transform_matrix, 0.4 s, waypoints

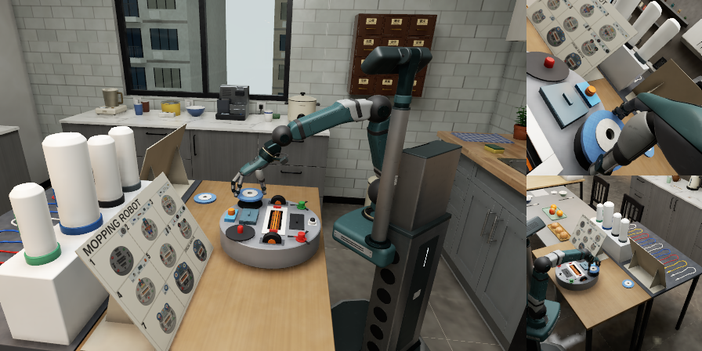R 290 486 989, 0 1 -100, 45 89 1, 89, tips 15 -5 125, 24 99 126, 7 100 125. Base. Camera -623 1101 1495, 75 -55 -37, -59 -81 2
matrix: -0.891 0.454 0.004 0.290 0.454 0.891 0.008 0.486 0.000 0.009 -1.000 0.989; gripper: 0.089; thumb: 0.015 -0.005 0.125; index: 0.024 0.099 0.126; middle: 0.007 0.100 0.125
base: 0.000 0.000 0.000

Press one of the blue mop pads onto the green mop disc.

matrix: -0.890 0.455 0.006 0.290 0.455 0.890 0.007 0.485 -0.002 0.009 -1.000 0.989; gripper: 0.075; thumb: 0.016 0.021 0.127; index: 0.024 0.091 0.129; middle: 0.007 0.088 0.125
